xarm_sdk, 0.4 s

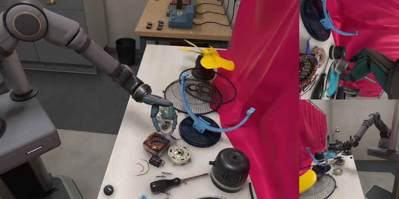R 351 467 130, 69 -29 -66, 59 76 28, 24, tips 13 12 104, 12 61 105, 5 38 52. Camera 714 119 642, -62 48 -63, 61 79 0
arm.set_servo_cartesian([350.9, 467.3, 130.4, 157.0, 43.9, 125.6])
arm.set_gripper_position(257)
arm.move_thumb(12.5, 12.3, 104.5)
arm.move_index(12.3, 60.8, 105.2)
arm.move_middle(5.4, 37.8, 52.5)

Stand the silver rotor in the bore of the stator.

arm.set_servo_cartesian([324.1, 462.1, 129.6, 169.6, 56.8, 149.9])
arm.set_gripper_position(93)
arm.move_thumb(14.7, 41.1, 96.7)
arm.move_index(16.3, 33.7, 95.4)
arm.move_middle(5.4, 37.8, 52.4)
